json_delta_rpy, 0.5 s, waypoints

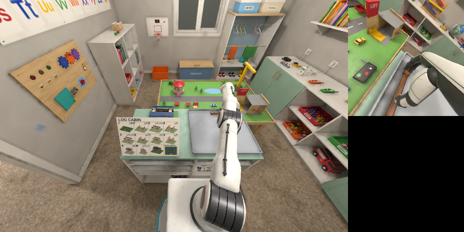R 799 -350 42, 0 14 -99, 0 -99 -14, 99, tips 21 6 177, 34 126 178, 9 126 178, -14 57 89, -30 56 80. Base. Head 0 48. Camera 22 155 842, 67 0 -74, 0 -100 0

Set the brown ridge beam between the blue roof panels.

{"arm": {"position": {"x": -0.5, "y": 5.1, "z": 10.7}, "rotation": {"roll": 0.1, "pitch": 0.0, "yaw": 0.0}, "grip": 0.62, "thumb": {"thumb_x": 1.1, "thumb_y": 14.6, "thumb_z": 0.0}, "index": {"index_x": 0.0, "index_y": -8.8, "index_z": 0.0}, "middle": {"middle_x": 0.0, "middle_y": -9.9, "middle_z": -0.2}, "ring": {"ring_x": -0.4, "ring_y": 1.4, "ring_z": -7.4}, "little": {"little_x": -0.2, "little_y": 1.8, "little_z": -5.8}}, "base": {"forward": 0.0, "left": 0.1, "turn_left": 0.0}, "head": {"pan": -0.1, "tilt": 0.0}}
